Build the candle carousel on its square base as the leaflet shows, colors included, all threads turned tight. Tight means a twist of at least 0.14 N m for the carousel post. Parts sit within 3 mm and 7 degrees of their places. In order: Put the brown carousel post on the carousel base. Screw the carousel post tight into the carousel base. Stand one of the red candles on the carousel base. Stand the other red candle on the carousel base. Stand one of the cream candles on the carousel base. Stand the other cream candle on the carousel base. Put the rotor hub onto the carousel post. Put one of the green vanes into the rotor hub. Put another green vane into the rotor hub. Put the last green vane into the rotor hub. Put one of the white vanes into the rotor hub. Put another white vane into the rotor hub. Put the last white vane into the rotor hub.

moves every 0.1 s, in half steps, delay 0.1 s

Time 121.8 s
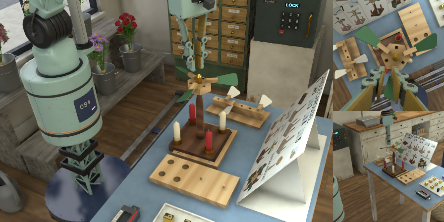C535 R515627499502600497412500453019e432468544

R586534582502552502500
R582554583502556500500
R571576579502558498500
R557592572502558496500
R545608562502558496500
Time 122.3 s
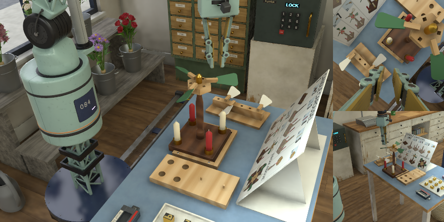C535 R535639519498600496400498499023e449475549

R534616557502558496500
R530614555502558496500
R530610555502556496500
R528596549502546496500
R526582537502532496500
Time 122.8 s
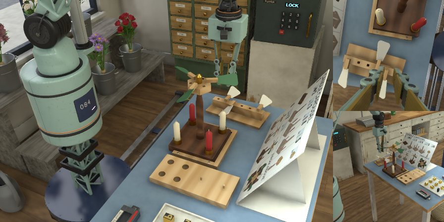C535 R544667533497600497412499548023e472489552

R515560521502516496500
R506542508502506496500
R500520500
hold
hold
